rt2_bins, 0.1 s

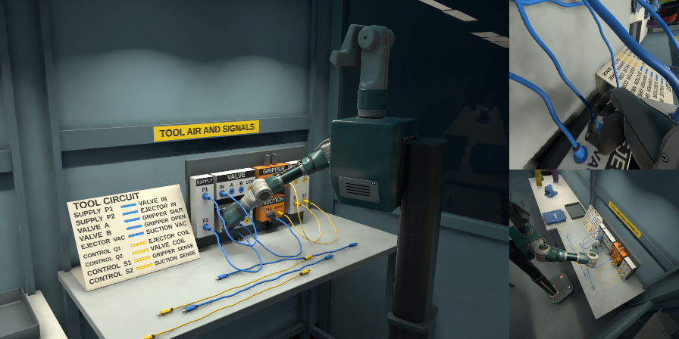R 673 -161 84, 63 -31 -71, 19 95 -24, 3, tips 19 33 107, 18 58 108, 6 45 63, -10 43 56, -22 42 51. Base. Camera -340 1050 661, 58 -79 -21, -81 -59 1

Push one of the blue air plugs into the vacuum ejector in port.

0 130 127 129 127 126 128 255 128 127 128 128 128 129 128 128 128 128 128 128 128 128 128 128 128 128
